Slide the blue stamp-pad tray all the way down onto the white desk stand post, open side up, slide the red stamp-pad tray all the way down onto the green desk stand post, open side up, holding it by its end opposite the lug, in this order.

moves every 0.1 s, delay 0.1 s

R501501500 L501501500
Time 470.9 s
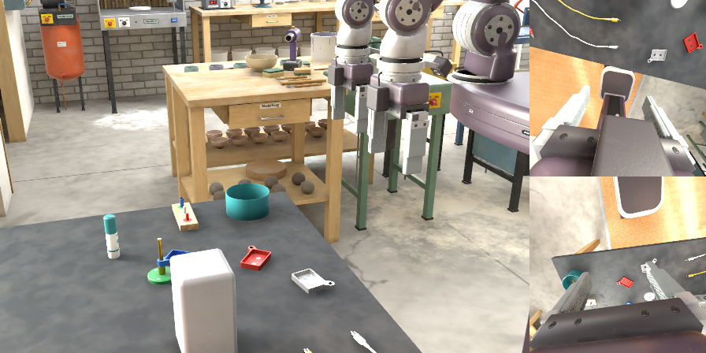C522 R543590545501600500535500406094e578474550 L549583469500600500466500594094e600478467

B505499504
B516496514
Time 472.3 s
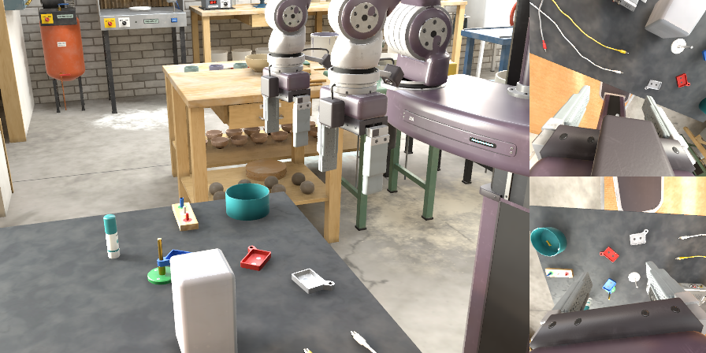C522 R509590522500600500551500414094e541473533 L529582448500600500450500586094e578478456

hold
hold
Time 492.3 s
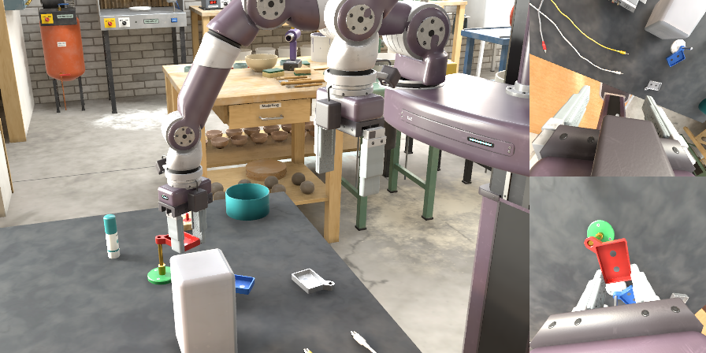C522 R462640505501600499567500574044e499526519 L528583448500600500450500586094e579479456

R501517500
R501517500
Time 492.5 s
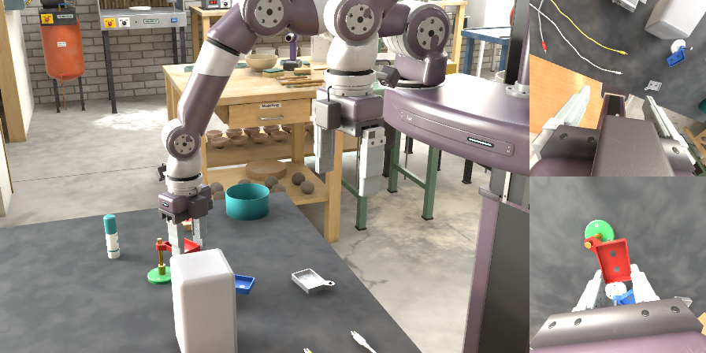C522 R461644505501600499567500574044e498529519 L528583448501600500450500586094e579479456

R501517500
R501515500
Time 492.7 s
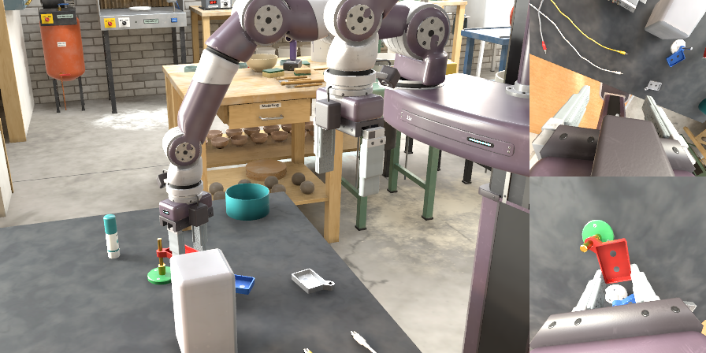C522 R462648505501600499567500574044e498532518 L528583448500600500450500586094e579479456

R501512500
R501508500
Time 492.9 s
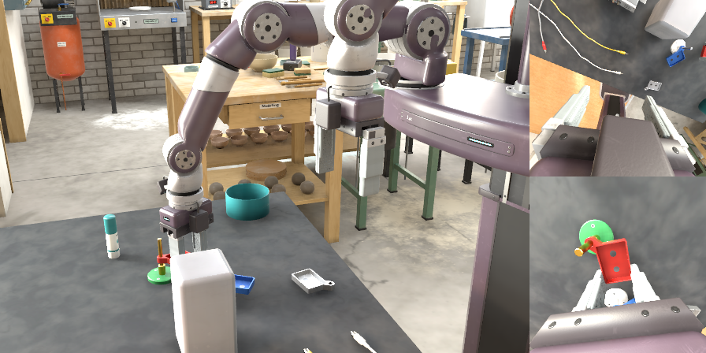C522 R462651505501600499567500574044e497536518 L528583448500600500450500586094e579479456

R501505500
hold
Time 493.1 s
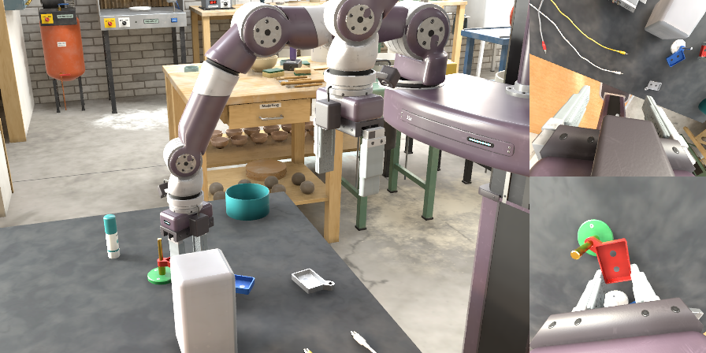C522 R461653505501600499567500574044e497537518 L528583448500600500450500586094e579479456

hold
hold
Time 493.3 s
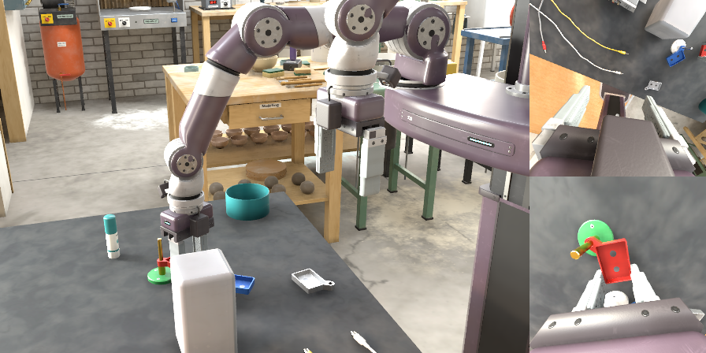C522 R461653505500600499567500574044e497538518 L528583448500600500450500586094e579479456

R502502500500500499520
hold
hold
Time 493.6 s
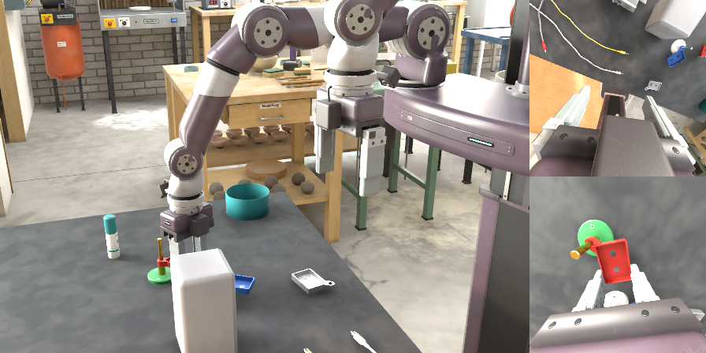C522 R461653505500600500567500574044e497538518 L528583448500600500450500586094e578479456

hold
R501499500
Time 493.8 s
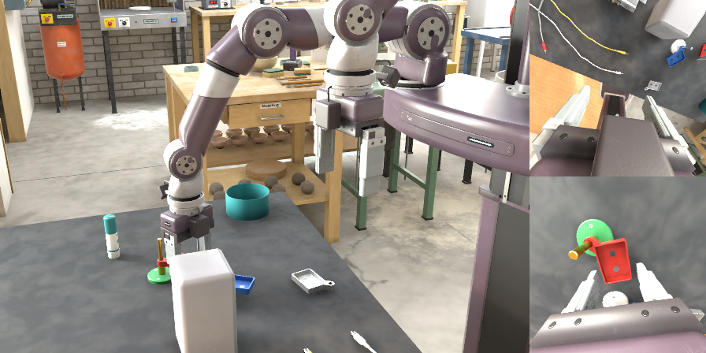C522 R462653505501600500567500574064e497538518 L528583448501600500450500586094e579479456

R501493500
R501486500
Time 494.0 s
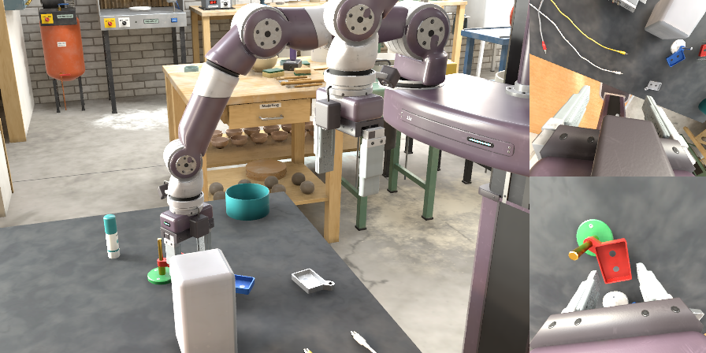C522 R462653505501600499567500574064e497538518 L528583448501600500450500586094e579479456

R503477500
R506470501
